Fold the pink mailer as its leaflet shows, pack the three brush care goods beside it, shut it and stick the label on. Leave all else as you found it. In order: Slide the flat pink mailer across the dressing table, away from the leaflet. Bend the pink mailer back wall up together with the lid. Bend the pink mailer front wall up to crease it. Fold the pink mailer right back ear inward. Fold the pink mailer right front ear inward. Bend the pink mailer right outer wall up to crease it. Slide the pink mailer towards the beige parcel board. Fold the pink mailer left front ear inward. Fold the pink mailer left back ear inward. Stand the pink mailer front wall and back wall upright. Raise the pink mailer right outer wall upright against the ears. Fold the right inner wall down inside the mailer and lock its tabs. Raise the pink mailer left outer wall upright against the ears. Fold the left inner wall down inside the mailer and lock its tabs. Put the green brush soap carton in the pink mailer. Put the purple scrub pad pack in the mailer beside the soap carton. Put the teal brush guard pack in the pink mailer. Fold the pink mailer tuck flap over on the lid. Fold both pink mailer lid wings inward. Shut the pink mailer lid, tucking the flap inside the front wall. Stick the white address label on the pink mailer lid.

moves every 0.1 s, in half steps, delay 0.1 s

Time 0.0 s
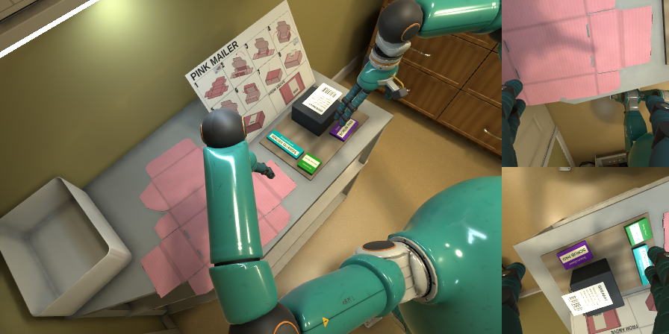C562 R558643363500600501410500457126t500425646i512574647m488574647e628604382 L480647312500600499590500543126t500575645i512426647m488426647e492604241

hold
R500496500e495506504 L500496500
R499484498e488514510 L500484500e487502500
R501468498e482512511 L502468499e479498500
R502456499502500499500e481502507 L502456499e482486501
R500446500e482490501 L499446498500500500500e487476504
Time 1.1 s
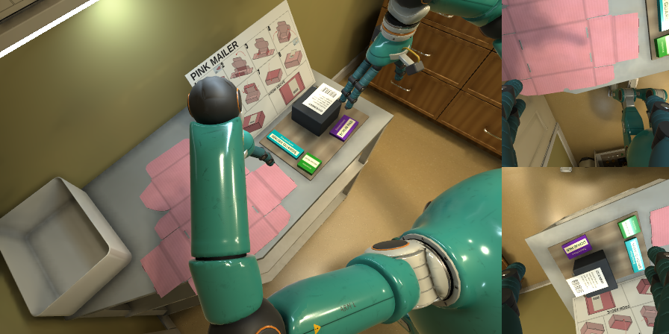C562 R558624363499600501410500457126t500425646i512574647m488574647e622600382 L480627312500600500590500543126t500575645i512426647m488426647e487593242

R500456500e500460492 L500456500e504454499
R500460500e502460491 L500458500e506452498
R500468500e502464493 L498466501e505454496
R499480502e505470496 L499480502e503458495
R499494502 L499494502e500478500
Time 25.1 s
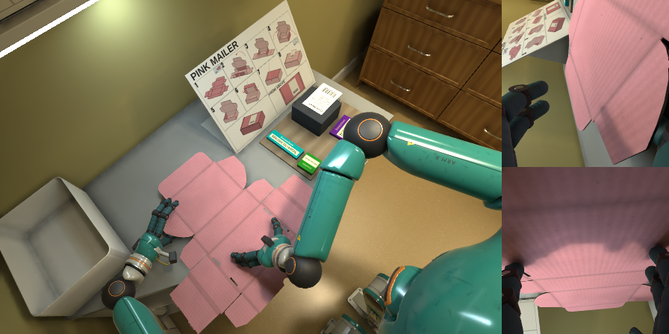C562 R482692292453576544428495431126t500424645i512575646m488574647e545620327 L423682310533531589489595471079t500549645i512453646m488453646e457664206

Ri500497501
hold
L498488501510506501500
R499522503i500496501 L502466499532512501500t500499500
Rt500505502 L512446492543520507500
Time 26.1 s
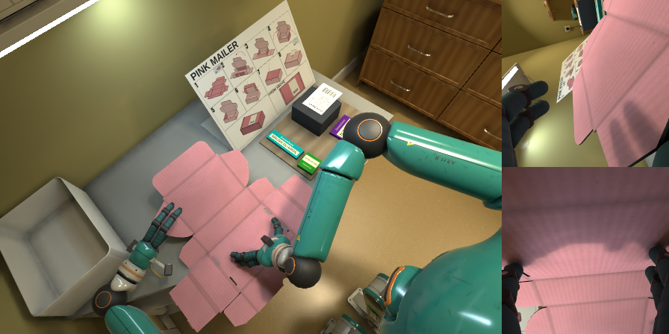C562 R482692293453576545427495432126t500423645i512575646m488574647e545621327 L432664303554503584470594516080t500550646i512453646m488453646e459666208

L569480434534538537500
Rt500507503i500495502 L565496432533532538500t500497500
Rt500508503 L562510434529524540500
L560522438525516541500e520522433
L557528441521510539500e524520428
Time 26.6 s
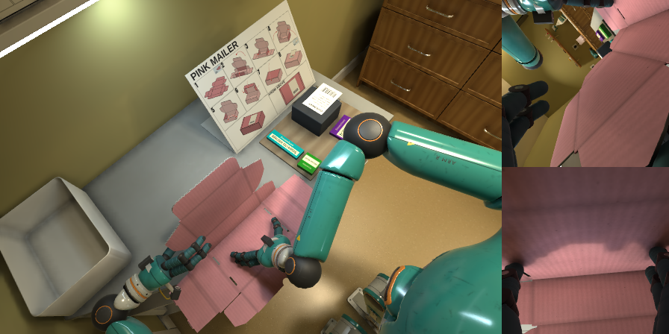C562 R482692293453576545427495432126t500424645i512575646m488574647e545620326 L450660285575505566449567554079t500549646i512453646m488453646e462670199

Ri500494502 L551530447521506534500e529522435
Rt500508503 L542532455517506529500
L533534463514506524500
Rt500509503 L527532472512506521500
Ri500493502 L520530479509504518500t500500499
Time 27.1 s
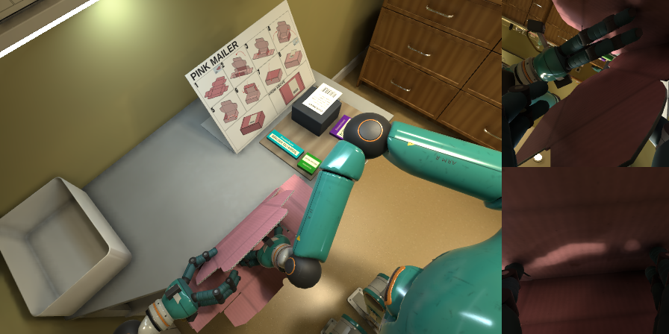C562 R482692293453576545427495432126t500424645i512575646m488574647e545621326 L464668272575518563435537567077t500547646i512453646m488453646e469675182

L513522487506504513500
L504514492503502508500t500501499
Rt500510504i500492503 Lt500501500
L497502502498500497500
L484490513492498488500
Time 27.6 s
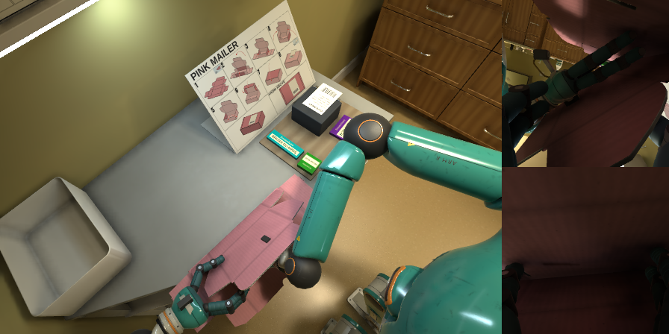C562 R482692293453576545427495432126t500424645i512576645m488574647e545621326 L468673268575523563433525570078t500548645i512453646m488453646e473678178

Ri500491504 L471470529486496476500t500500501
L457458543481494467500
Rt500511504 L447460554479494461500
Ri500491504 L440464562477492458500e462470569
Ri500490504 L434470566474490455500e466468571
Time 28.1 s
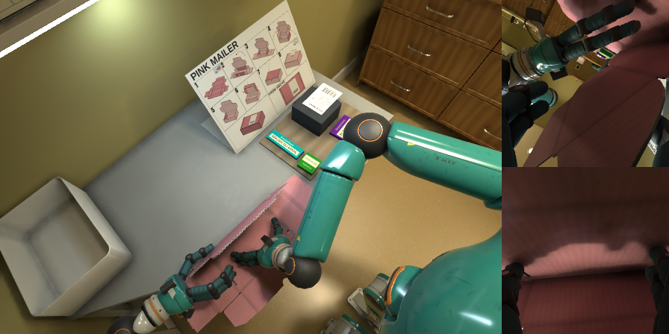C562 R482692293453576545427495432126t500424645i512575646m488574647e545620326 L459665276577513563440548563079t500549646i512453646m488452646e466674188

L432478567473484456500e472470567
L434490571471478457500e481478558
L440502564471476464500e490484543
Rt500512504i500489504 L449512553474474472500e492490524
L462512537481480482500
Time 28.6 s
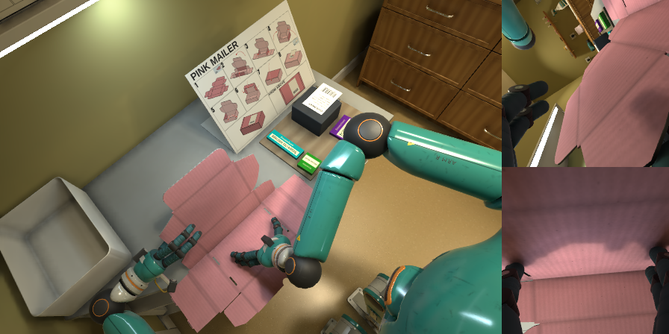C562 R482692293453576545427495432126t500424645i512575646m488574647e545620326 L441660296567500574460584536079t500549646i512453646m488452646e459666206

L481508515490490492500
L493504504
hold
Ri500488504
hold
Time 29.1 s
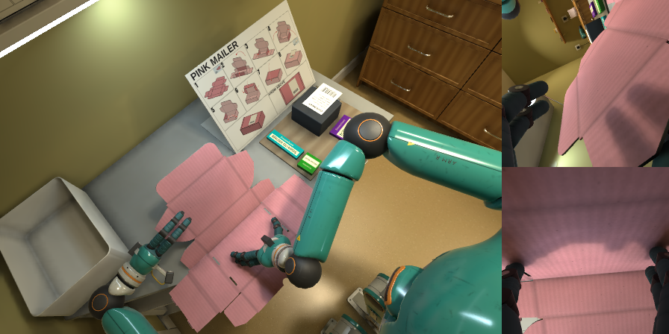C562 R482692293453576545427495432126t500424645i512575646m488574647e545620326 L437661299562502578463589528079t500549646i512453646m488452646e459665207

R501512502t500512501i500487501m500492500 L476502492494496492500
R501496502t500514500i500486500m500488500 L433502480483494478500
R499482503495498496500i500488500m500489500 L408502470473492467500
R497480507491500489500t500508499i500489500m500490499 L417504462470490462500
R500484507484500484500t500506500i500489500m500489500 L441506458468488463500
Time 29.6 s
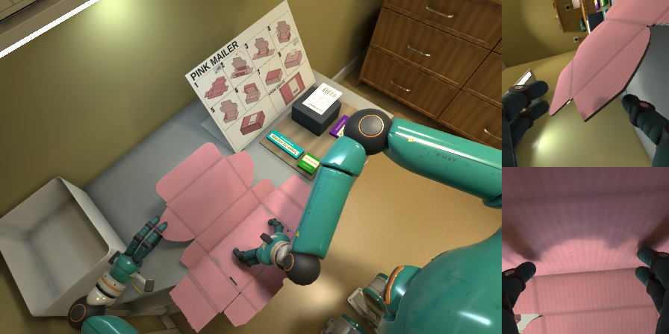C562 R482690293455578543428495431108t500438646i512562647m488562647e546619328 L423661294558501581479597514079t500549646i512453646m488452646e455659211

R499490513481500479500t500506500i500488500m500489500 L470510462476486471500
R499492517478498478500t500506500i500488500m500488500 L499514462485486481500
R501494519481498482500t500506500i500495500m500490500 L529522449493488490500e525550390
R499496517484500484500t500507500i500495500m500496500 L548522439499490496500e539554378
R499498517486500483500t500508500i500496500m500497500 L562524430503490498500e558566389
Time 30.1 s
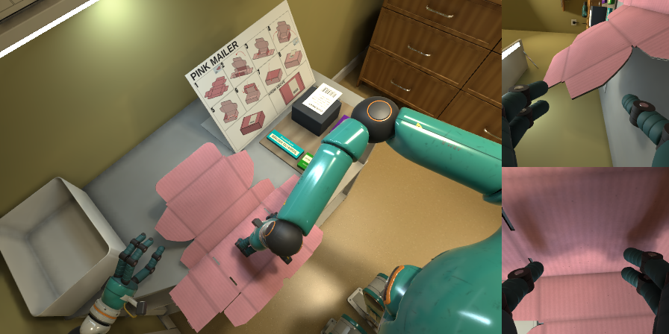C562 R482688297471592527427497432083t500447646i512548647m488546647e550618334 L423665280548503587499600497079t500549646i512453646m488452646e459664191

R499498520483500482500t500498500i500499500 L573526418504488499500e580572389
R499496527479500480500t500512500i500487499m500486499 L585528407503488501500e593560380
R498498526478500478500t500503500i500498500m500499500 L596526417500494500500
R498498523480500477500t500504500 L605520437498498501500
R498500518480500477500 L615516459497500502500
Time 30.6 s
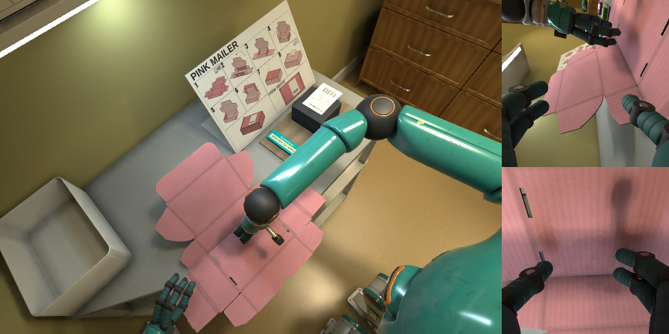C562 R482687303490599509427499432069t500455646i512542647m488541647e552620336 L446672259541504591498600497079t500549646i512453646m488452646e482677162

R496500512481498479500i500503500 L622514474497502502500e580508429
R497504507487498487500 L620514478496502501500e576502437
R499512503 L613518475496502501500e576498444
R500520500 L602516473497502502500
R498526501 L595518470495502503500
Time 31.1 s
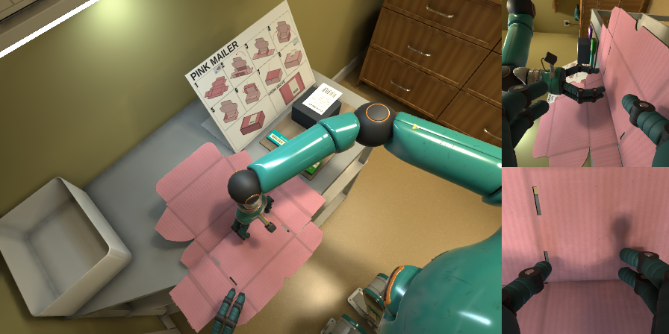C562 R482689305500600499427500431073t500454646i512544647m488544647e551623334 L478676252541509591497600492079t500549646i512453646m488452646e504677144

R498532501 L574522477495502503500
R498530501e498510497 L553528489497502502500
R500520500 L532538498
L514546503
Rm500502501 L497540509497500499500
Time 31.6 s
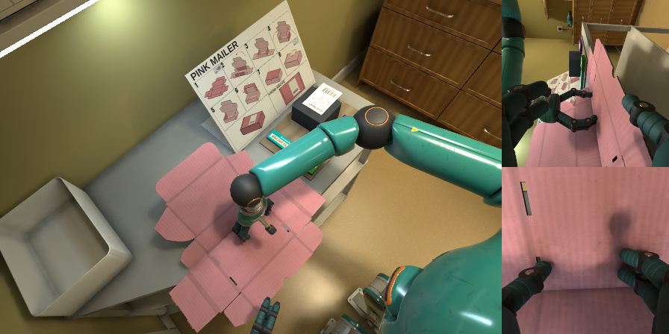C562 R482693305499600499428498431072t500454646i512544646m488543646e551625334 L491684249541512590495599490079t500549646i512453646m488452646e515677140

L485526517
Rt500501499m500503501 L477512523e471508517
L473502525e466506518
L482488519e473500511
Ri500502501 L491476508e484494501
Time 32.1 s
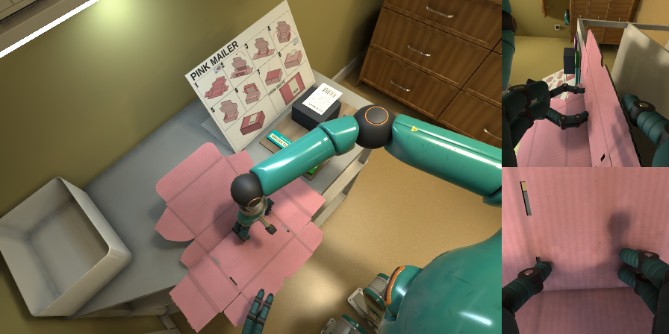C562 R482693305498600499428498431072t500454645i512544646m488543646e551625335 L486688254541512590495599489079t500549646i512453646m488452646e511680144

Rm500504501 L495468503e485490496
L493462507e481488496
L487456513498500501500
Rm500504501 L483456518497500502500
R503520501504500495500t500500501 L479460526495500503500t500495500
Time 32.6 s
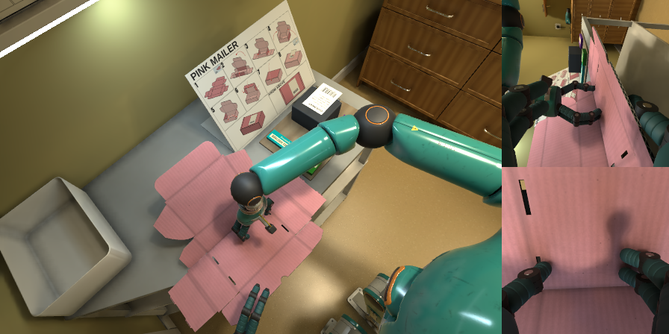C562 R481692305498600498427497431073t500455645i512544646m488544647e551625335 L485679256542514590494599487083t500553645i512453646m488452646e506677144

Rm500503501 L472462533495500503500t500494500
Ri500501502 L466470539495500503500t500492500
L464482543496498505500t500492500
L466492542496498505500t500492500e448488530
L466500539495500503500t500492500
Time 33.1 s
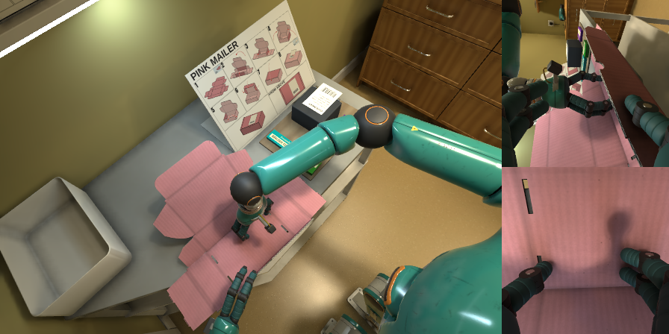C562 R481692305498600498427497432073t500455646i512545647m488545647e551625335 L478672265541521589492598481082t500551645i512453646m488452646e491673148

L470506534t500492500
Rt500499500i500500501m500501500 L474512529498498504500
L480514523
Ri500499501 L484514516t500499501
L489510509t500502501
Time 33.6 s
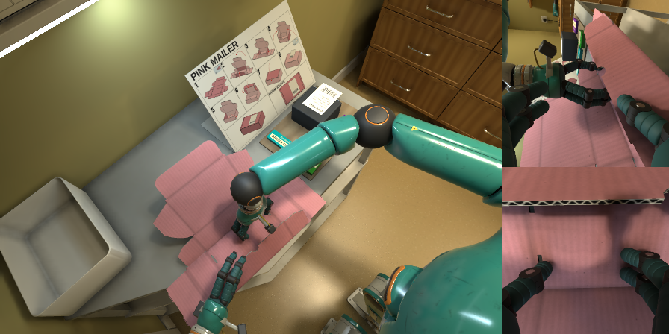C562 R481693305498600499427497432073t500455646i512545647m488546647e551625335 L472673272541524588490597478073t500543645i512453646m488452646e483672155

Rt500498500 L495506503t500503501
Rm500500501 L506496491503500501500t500505500
L518486476t500506500
Ri500499500m500500501 L530488463505500497500t500507500
Ri500499500m500499500 L538496453509500496500t500507500
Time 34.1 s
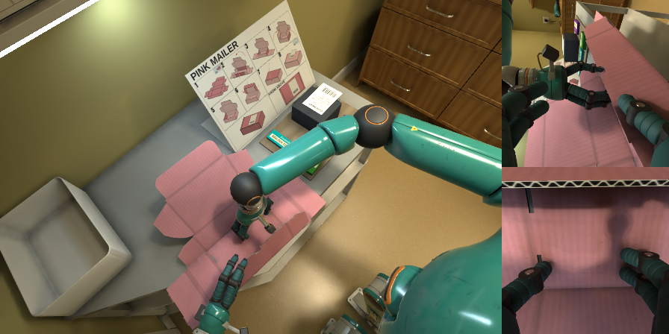C562 R481693305498600499427497432073t500455646i512545647m488545647e551625335 L474672269541523588490597479075t500545646i512453646m488452646e484672154

L538510453509500496500
Ri500499500 L535518459508500497500t500503500e560510467
R506518498 L521514477t500499500
L506506491502502499500
hold
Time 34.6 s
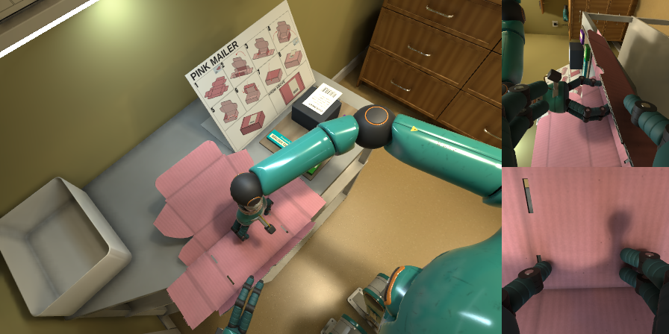C562 R481693305498600499427498432073t500454646i512545646m488545646e551625335 L482674259541517590493599485080t500550646i512453646m488452646e499674145

hold
Ri500498501 L501472497484492494500t500496500i500505500m500505500
L503448493467482486500t500488500i500512500m500513500
L496460505453476481500i500512500
L483484521446472476500t500491500i500512500m500512500e405350491
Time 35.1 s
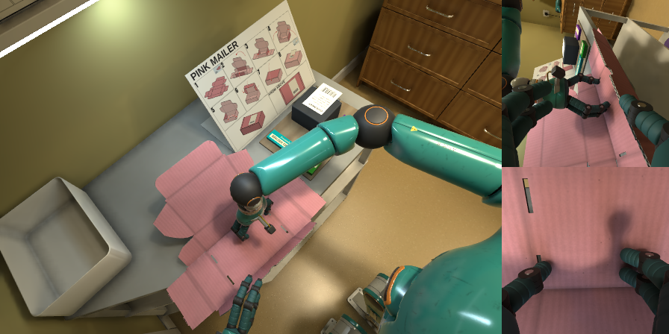C562 R481693305498600499427498432073t500454646i512545646m488545646e551625335 L482667259534533588504593464062t500541646i512461646m488462646e490658139

L473496535442470474500t500491500i500505500m500505500e391344524
Rm500499501 L468500546445472475500t500495500i500505500m500505500e396372560
Rm500499501 L468500546452474479500t500495500e415406571
L477500530468482485500t500495499i500505500m500505500e449434553
L488502518482490491500t500498500i500501500m500501500e473452535
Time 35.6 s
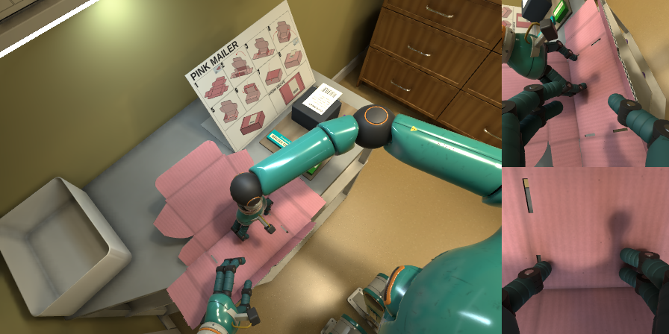C562 R481693305498600499427497432073t500454646i512545647m488545646e551625335 L476667268525563573531567432047t500533646i512468647m488468646e468630149

L490502514487492494500i500501500m500501500
L493504514487492494500
L493504514486494493500
Rm500498501 L490502514486494493500
L488502515487492494500
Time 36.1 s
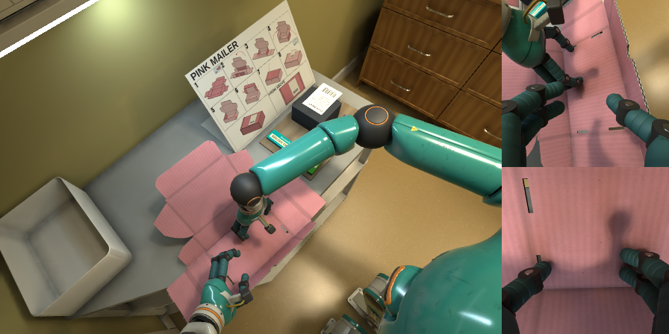C562 R481693305498600499427497432073t500454646i512544647m488545647e551625335 L473668272525571566540554426044t500531646i512470647m488470646e462616159

L491502516487492494500
L491502516487494494500
Rt500499500 L489510524480490492500
Rt500500499 L487522538469486487500e462600576
Rt500500499 L485528549464482486500e462610602
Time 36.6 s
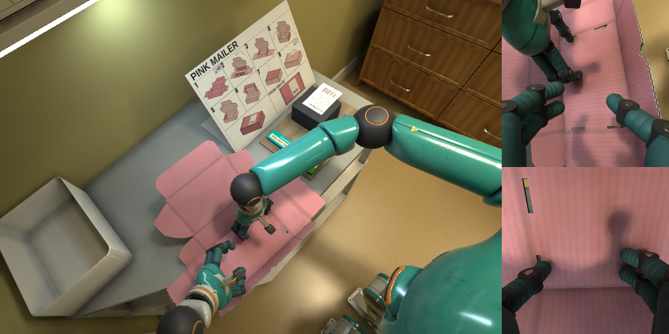C562 R481693305498600499427497432073t500454645i512544647m488544647e551625335 L470671278525581553552535422044t500531646i512470647m488470646e454627172

Rt500501500m500498500 L485532549461482485500e471580608
Rt500500501 L490544536462482487500e483548590
L493556522469484489500
L497564509484492494500
L498562501494498499500
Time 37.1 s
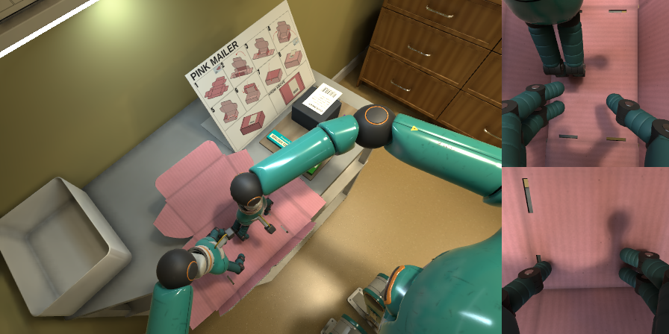C562 R481693305498600499427497432073t500454646i512544647m488545646e551625335 L468682285529590532565506424044t500531646i512470647m488470646e450640192

L499554498
L500542500
L501530502
R509512499 L502526499m500499501
R516486502 L501526497
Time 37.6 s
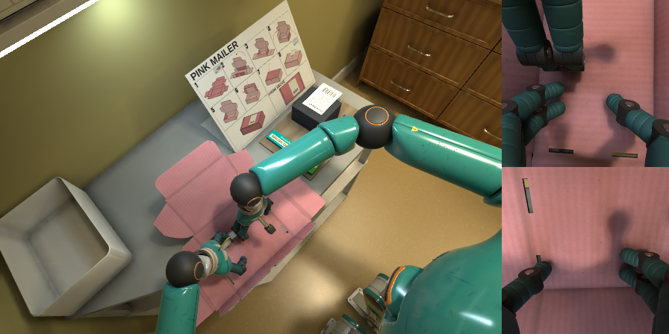C562 R481693305498600499427498432073t500455646i512545647m488544646e551625334 L468692285529590532565506425044t500531645i512470647m488471645e451645193

R522456507
R523434516499498503500i500499500m500500501 Lm500498502
R527436523498498511500i500501500m500501500
R537446533491494530500
R546450544483490547500 Lm500497503
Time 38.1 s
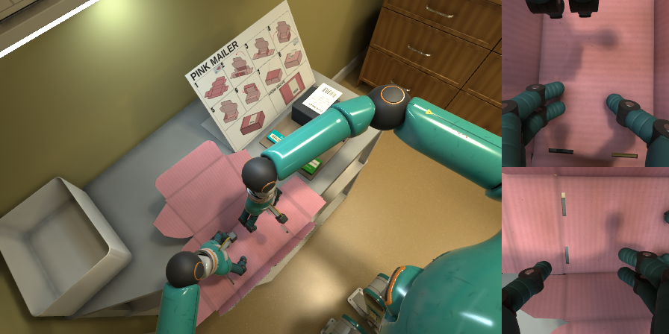C562 R488679308492600498429493430072t500454646i512543647m488544647e557619342 L468692285529590533565506425044t500531645i512470647m488471645e451645193

R554454553480490557500e658504599 L502526499
R556460554481490558500
R547472548481488558500 Lt500500501m500496503
R533488545483488557500
R504510560484490552500 Lm500495503
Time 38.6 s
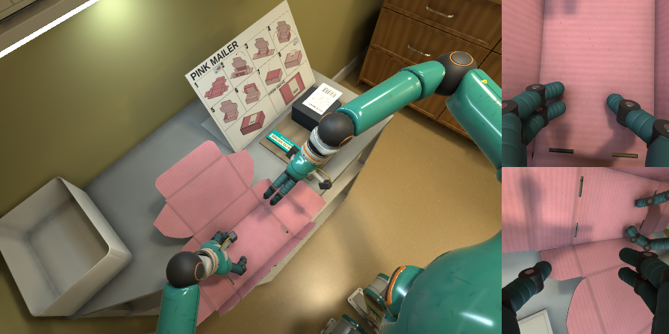C562 R501668321444580479453448429073t500454646i512544647m488544647e598622364 L467692286528590533565507425044t500532645i512470647m488471646e451645193

R477532573486490543500
R465548569488492539500 Lm500494502
R467554555490494536500
R482552534493498522500
R493546514498500508500e503534493 Lm500493502
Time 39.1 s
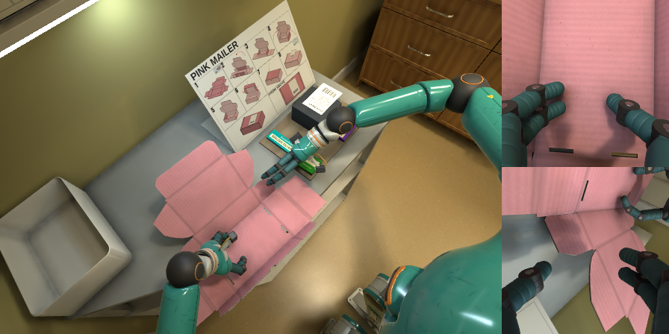C562 R495679337421550466482427434073t500454646i512544647m488544647e616642364 L467692286528590533565507425044t500532646i512470647m488471646e451645193

R497528502
R497512499
Lm500493503
Lm500492503
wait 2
R497502502 Lm500491503
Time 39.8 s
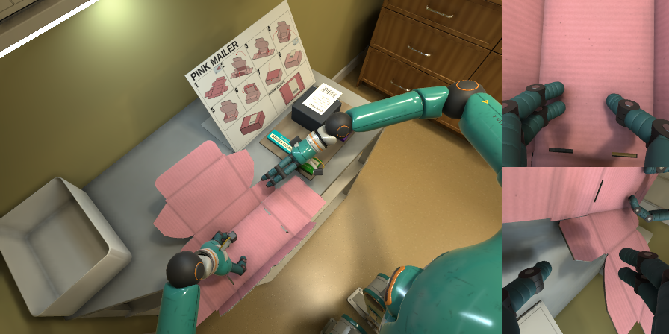C562 R495682337420549466483427434073t500454646i512544647m488544647e616644363 L468692285528590533565507425044t500531646i512470647m488471646e451646193

R495504503
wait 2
Lm500490503
hold
R491504494t500497500i500504500m500504500
R474506479 Lm500489503
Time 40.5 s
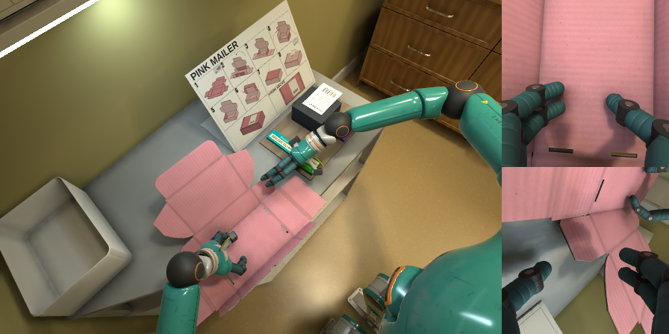C562 R494682337420549466483427434073t500454646i512544647m488544647e615644363 L468692285528590533565507425044t500531646i512470647m488471646e451645193

R459508465
R454510461
R468500459501500497500 Lt500501500
R495482460502502496500 Lm500488503
R515470461501502494500
